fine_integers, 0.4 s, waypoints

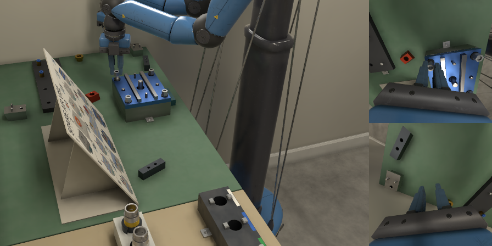R 294 -400 952, 0 0 -100, 87 50 0, 27. L 363 -169 962, 0 0 -100, -89 46 0, 16. Base. Camera 829 1117 1711, -41 -71 -58, -88 47 4
29355,-40004,95207,-15682,-27212,-7,2729,36295,-16939,96219,16269,-26859,29,1618,0,0,0

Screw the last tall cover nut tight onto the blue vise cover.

29349,-40008,95203,-15682,-27212,-9,2729,36267,-16917,95488,16269,-26861,21,747,6,3,1
